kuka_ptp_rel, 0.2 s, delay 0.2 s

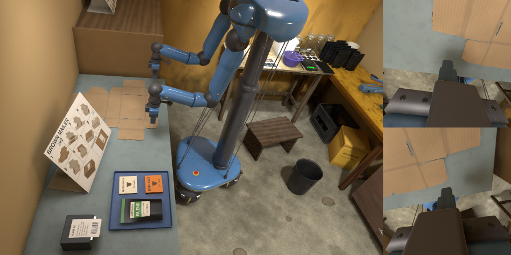R joints -9 8 98 0 -107 4, 480 -155 910, 0 0 -100, 9 -100 0, 0. L joints 11 3 105 0 -108 -7, 442 288 910, 0 0 -100, 8 -100 0, 0. Torso joints 768. Base. Camera 377 1420 1983, -10 -72 -69, -99 -1 16

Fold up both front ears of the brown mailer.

R: PTP_REL {A1 0.09, A2 -0.08, A3 0.11, A4 0.04, A5 -0.01, A6 -0.08}
L: PTP_REL {A1 -0.10, A2 -0.07, A3 0.15, A4 -0.04, A5 -0.05, A6 0.09}
SET_base({forward 7.6, left -12.8, turn_left 0.82})
